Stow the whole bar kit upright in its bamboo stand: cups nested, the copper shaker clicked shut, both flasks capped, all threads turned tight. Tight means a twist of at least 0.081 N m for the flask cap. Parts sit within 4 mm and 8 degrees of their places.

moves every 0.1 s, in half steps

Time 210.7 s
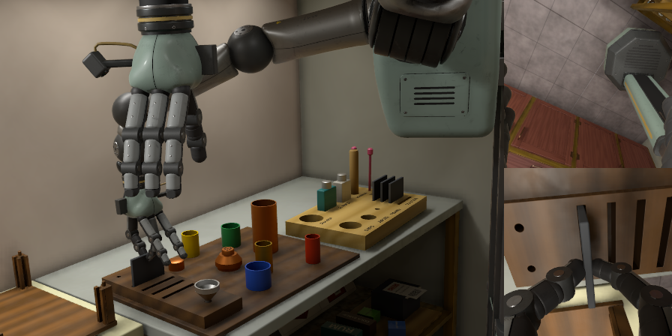C514 R437624581505600496575493434001t500490645i523591638m500509646r477592638e499520599 L476540430500600500525500597126t500576645i523426647m500426647r477426647e542453395

Rr500494504
R503484500i500495503r500494504
R503464500i500494503r500495503
R508438503
R515414507i500495502m500478488r500498501
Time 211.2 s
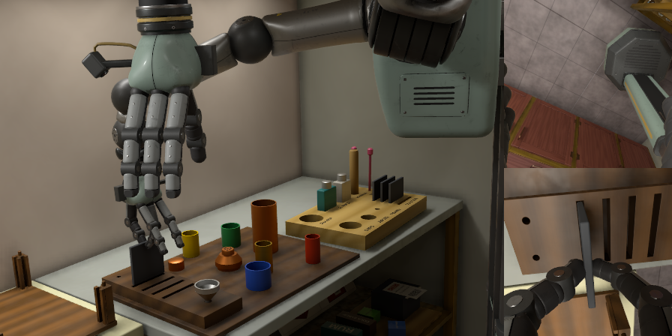C514 R437615581505600496575494434001t500490645i523584642m500509646r477585642e499515603 L476540430500600500525500597126t500576645i523426647m500426647r477426647e542453395

R531410522i500495502r500498501
R558428546499498502500i500495502r500498501e538446594
R577446564499498504500e552444608 Le492500504
R585458570498500506500e567450609
R589462568496500505500r500498501
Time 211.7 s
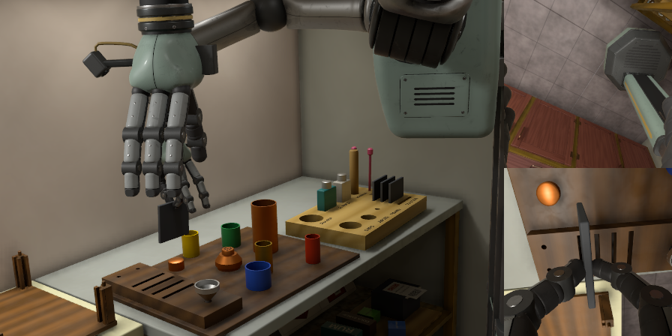C514 R454599595501600495575496434001t500490645i523578644m500509646r477583643e511500629 L476539430500600500525500597126t500576645i523426647m500426647r477426647e542453395

R586464566495498506500
R586464566495498509500
R586464566497498510500
R586464566497498510500
R587466567497498510500
